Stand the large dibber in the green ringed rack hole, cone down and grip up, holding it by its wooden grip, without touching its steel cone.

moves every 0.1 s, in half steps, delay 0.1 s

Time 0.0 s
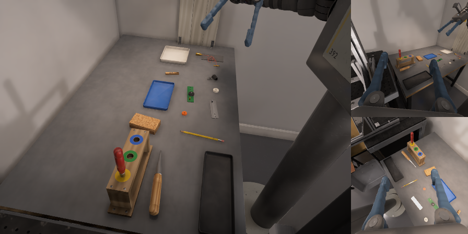C543 R538565404458573447418494557124e571561511 L575571287421507561561517577124e659631291

hold
R493506486503498499500
R478514465507494499500
R461530438512490498500
R446544417517486496500
R440556406519484497500
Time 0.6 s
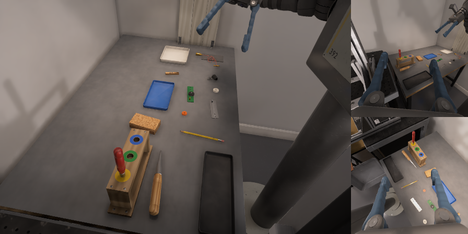C543 R534568398460576448416492553124e566560506 L575571287421507561561517578124e659631291

R437566400521482496460
R439572401520482498460
R440578404520482498460
R441582406520482498460
R441584408520482498473
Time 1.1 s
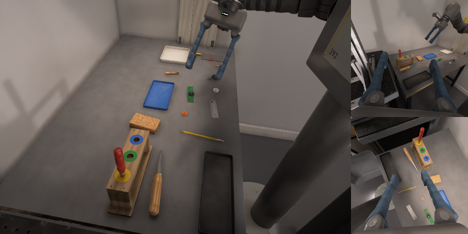C543 R522583378469584456409488540061e552559485 L575571287421507561561517578124e659631291

R442588411520482498500
R445592412520482498500
R446596415520482498500e474518390
R448598418520482498500e482522386
R450602423520482498500
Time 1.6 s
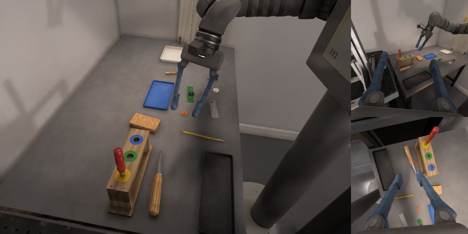C543 R510601359477591466404486526042e544560463 L575571287421507561561517578124e659631291

R451606425520484498500
R453610431519484497500
R455614436519484497500
R462612445516484498500
R468604457513488499500
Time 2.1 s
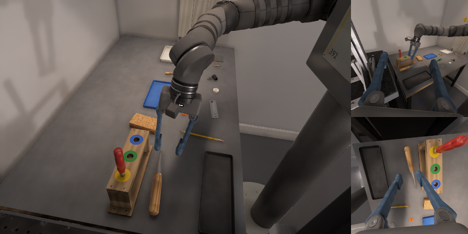C543 R500624344484596477402486512042e543564438 L575571287421507561561517578124e659631291

R476586469
R482568480504496502500
R489550489
R494532493
R497518497
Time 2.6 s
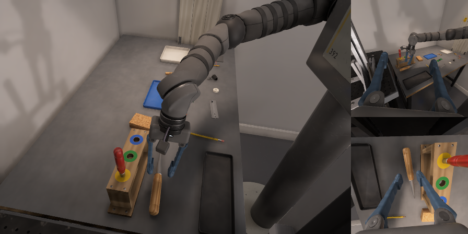C543 R496640339486597482401486506042e547570423 L575571287421507561561517578124e659631291

hold
hold
hold
R498504499
R496520498
R493542497
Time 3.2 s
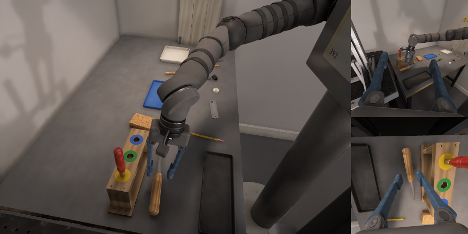C543 R496641339485597481401486506042e547571423 L575571287421507561561517578124e659631291

R490568494
R488584493
R489580491500502500500
R492564494500502500484
R493540495
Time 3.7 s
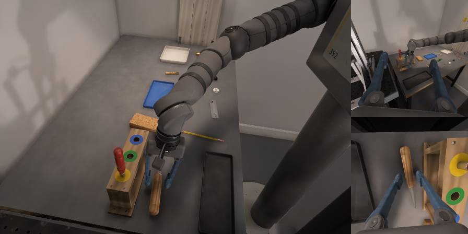C543 R494654337486597481401487506042e551577417 L575571287421507561561517578124e659631291

R496524498
hold
hold
hold
hold
hold
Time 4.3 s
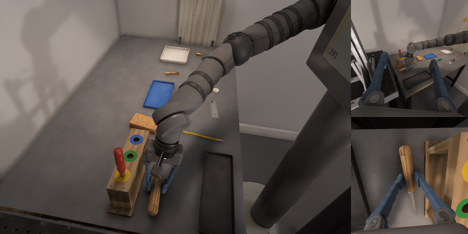C543 R493659337485597481401486507027e553579414 L575571287421507561561517578124e659631291

R503488503500498500500
R504470506496498500500e487500536
R508444512487496501500e478500575
R509424519478496502500e473504608
R514410530469496502500
R514406538461494501500
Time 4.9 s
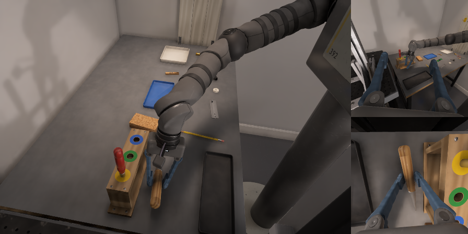C543 R494652338485596476401486506028e550580423 L575571287421507561561517578124e659631291

R512408548458494498500
R509414558455494494500
R504420564456494491500
R499428571455494488500
R494438578457494489500
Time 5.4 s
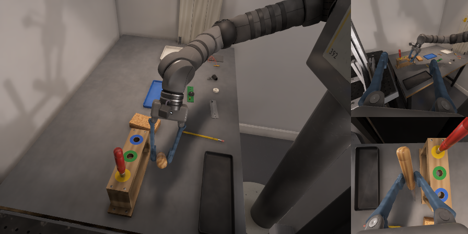C543 R496634348488585449401489506027e549583452 L575571287421507561561517578124e659631291

R492446583457496489490
R492452581461498490490
R494456573466498493490
R499450556476498496500
R500446541484498498500e516504535
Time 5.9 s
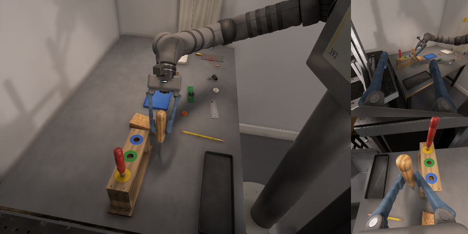C543 R495623365495567426400499505028e556590472 L575571287421507561561517578124e659631291

R500446526
R501454513
R500466504
R501476503
hold
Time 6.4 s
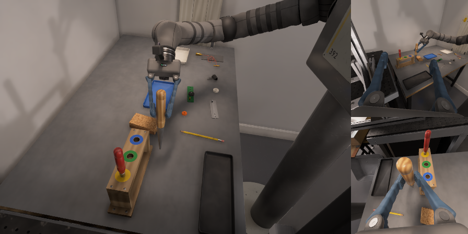C543 R495613370496562422400500505027e558589477 L575571287421507561561517578124e659631291

hold
R500498500
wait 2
R493478495500508500500
R488456488500516500500
R480428481502528501500
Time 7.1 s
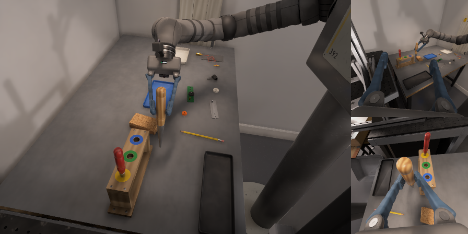C543 R495611370496562422400500505027e557588477 L575571287421507561561517578124e659631291

R472416473503534499500
R461412462503538499500
R453420452503540499500
R443440439504540500500
R435460432504540500500
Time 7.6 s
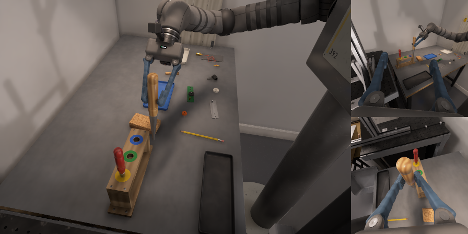C543 R488596364479564426404501528027e553581474 L575571287421507561561517578124e659631291

R433480431503536499500
R439492438503532499500
R451498451502524501500
R463500463502516501500
R476500475
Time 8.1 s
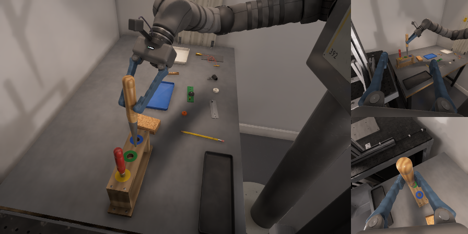C543 R476591351462566435414501551027e546574458 L575571287421507561561517578124e659631291

R485498483500504500500
hold
hold
R500500500
hold
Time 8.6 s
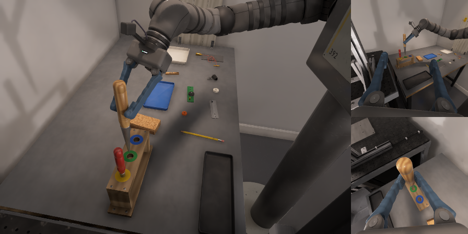C543 R473591347460566437416500554027e545573453 L575571287421507561561517578124e659631291

hold
R500512500
R502526501
R502546501e510532498
R502556501
R500564500
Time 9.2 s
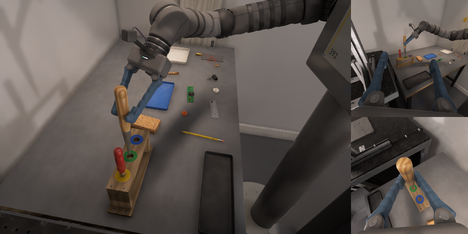C543 R473596347460566437416500554027e546575453 L575571287421507561561517578124e659631291

R500566500
R500568500
R500566500
R502562501
R502552501
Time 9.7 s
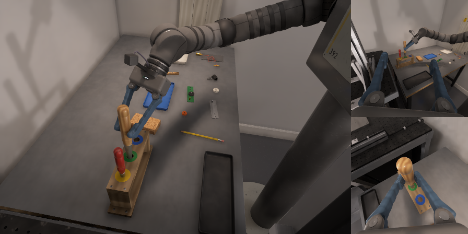C543 R473609347460566437416500554027e549583453 L575571287421507561561517578124e659631291

R502540501
R499528502
R500518500
R500510500
hold
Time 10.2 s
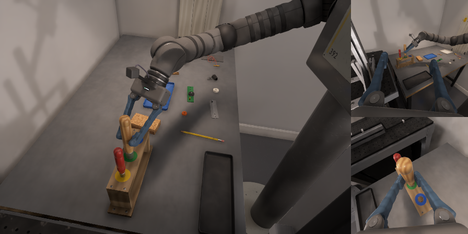C543 R473617347460566437416500554027e551588453 L575571287421507561561517578124e659631291

hold
R500504500500500500535
hold
hold
hold
hold
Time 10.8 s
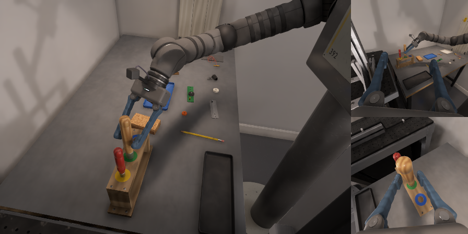C543 R473618347460566437416500554058e551588453 L575571287421507561561517578124e659631291

hold
R501498503
R506490511
R516478524
R528462542
R538450559
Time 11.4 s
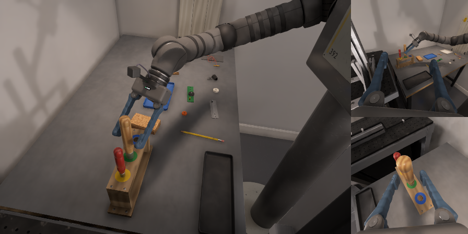C543 R474616349460566437416500554062e551588454 L575571287421507561561517578124e659631291

R544446570
R549446575501500498500
R550450577
R552456578e524490579
R545464569
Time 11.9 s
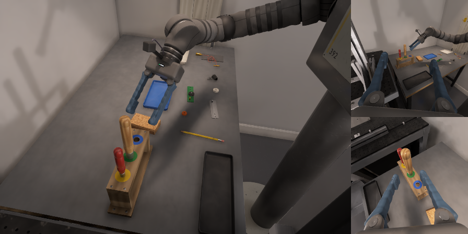C543 R483606362459566437416500554062e553585471 L575571287421507561561517578124e659631291

R538472555
R523484533
hold
hold
hold
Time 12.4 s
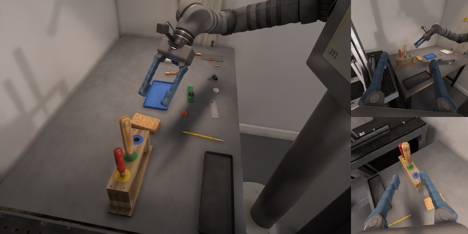C543 R489600373459566437416500554062e557584482 L575571287421507561561517578124e659631291

hold
hold
hold
hold
hold
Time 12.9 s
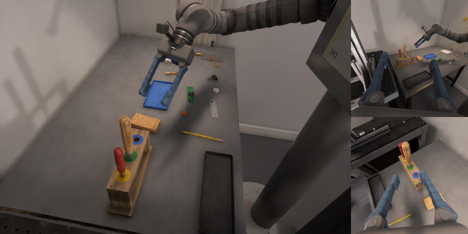C543 R489600373460567437416500554062e557584482 L575571287421507561561517578124e659631291

hold
hold
hold
hold
hold
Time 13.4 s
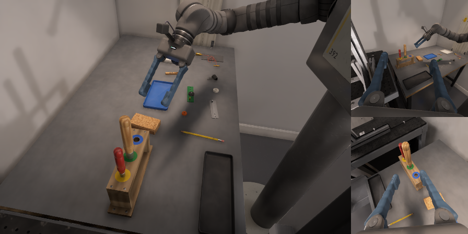C543 R489600373460567437416500554062e557584482 L575571287421507561561517578124e659631291

done
